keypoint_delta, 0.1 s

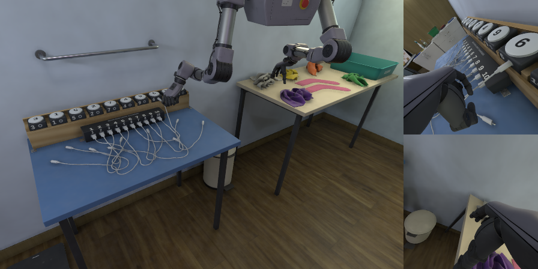R 503 490 1454, 0 100 0, -38 0 92, 96, tips 15 -12 123, 26 105 124, 5 106 125, -16 106 122, -40 102 103. L -146 594 1223, 7 100 2, 76 -7 65, 6, tips 15 -31 108, 22 -61 110, 5 -44 73, -11 -40 65, -27 -38 59. Base. Camera 695, 2 54 84, 100 -4 0

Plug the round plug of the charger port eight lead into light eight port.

R500500500 L515521490498500493501500504t500500500i500500499m500500501r500500501l500500500
